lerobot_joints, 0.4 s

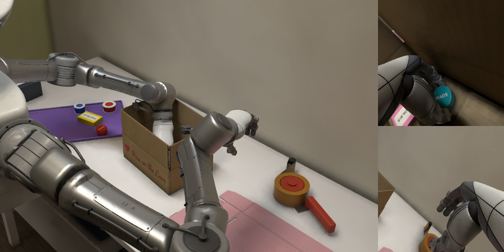R joints 28 81 -32 134 33 -45 57, 608 -294 272, 40 15 -91, 85 31 42, 54, tips 13 16 134, 25 85 135, 6 86 135, -12 87 131. L joints 61 33 -65 92 97 -74 -55, 565 25 25, -4 11 -99, 48 87 8, 41, tips 14 -22 134, 25 -78 136, 7 -79 135, -11 -73 131. Torso joints 726. Base. Camera -207 -1058 1046, 54 64 -55, 77 -64 1
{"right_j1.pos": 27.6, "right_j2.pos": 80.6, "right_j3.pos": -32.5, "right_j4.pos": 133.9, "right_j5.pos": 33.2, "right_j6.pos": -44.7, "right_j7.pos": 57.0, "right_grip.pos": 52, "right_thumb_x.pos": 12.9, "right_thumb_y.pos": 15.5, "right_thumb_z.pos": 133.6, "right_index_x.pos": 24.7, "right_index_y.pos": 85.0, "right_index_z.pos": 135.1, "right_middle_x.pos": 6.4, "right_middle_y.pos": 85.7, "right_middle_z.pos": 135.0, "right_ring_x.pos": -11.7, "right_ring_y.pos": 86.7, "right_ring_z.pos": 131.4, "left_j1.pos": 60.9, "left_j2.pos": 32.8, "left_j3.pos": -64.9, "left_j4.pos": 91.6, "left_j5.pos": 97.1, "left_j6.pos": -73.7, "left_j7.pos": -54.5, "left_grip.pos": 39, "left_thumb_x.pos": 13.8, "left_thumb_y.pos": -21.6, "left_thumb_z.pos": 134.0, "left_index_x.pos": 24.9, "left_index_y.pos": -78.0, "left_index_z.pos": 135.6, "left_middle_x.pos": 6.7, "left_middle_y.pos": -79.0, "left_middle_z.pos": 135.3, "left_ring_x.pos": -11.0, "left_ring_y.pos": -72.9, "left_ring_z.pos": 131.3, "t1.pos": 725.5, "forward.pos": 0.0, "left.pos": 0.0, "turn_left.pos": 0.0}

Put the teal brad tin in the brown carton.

{"right_j1.pos": 27.6, "right_j2.pos": 80.6, "right_j3.pos": -32.5, "right_j4.pos": 133.9, "right_j5.pos": 33.1, "right_j6.pos": -44.7, "right_j7.pos": 57.0, "right_grip.pos": 52, "right_thumb_x.pos": 12.5, "right_thumb_y.pos": 15.6, "right_thumb_z.pos": 133.6, "right_index_x.pos": 25.0, "right_index_y.pos": 84.4, "right_index_z.pos": 135.4, "right_middle_x.pos": 6.3, "right_middle_y.pos": 86.3, "right_middle_z.pos": 135.7, "right_ring_x.pos": -11.7, "right_ring_y.pos": 86.6, "right_ring_z.pos": 131.4, "left_j1.pos": 60.8, "left_j2.pos": 32.9, "left_j3.pos": -64.8, "left_j4.pos": 91.7, "left_j5.pos": 97.1, "left_j6.pos": -73.7, "left_j7.pos": -54.6, "left_grip.pos": 42, "left_thumb_x.pos": 13.8, "left_thumb_y.pos": -20.6, "left_thumb_z.pos": 134.0, "left_index_x.pos": 24.9, "left_index_y.pos": -79.1, "left_index_z.pos": 135.6, "left_middle_x.pos": 6.8, "left_middle_y.pos": -80.1, "left_middle_z.pos": 135.3, "left_ring_x.pos": -11.0, "left_ring_y.pos": -73.9, "left_ring_z.pos": 131.2, "t1.pos": 725.6, "forward.pos": -0.1, "left.pos": 0.1, "turn_left.pos": 0.0}
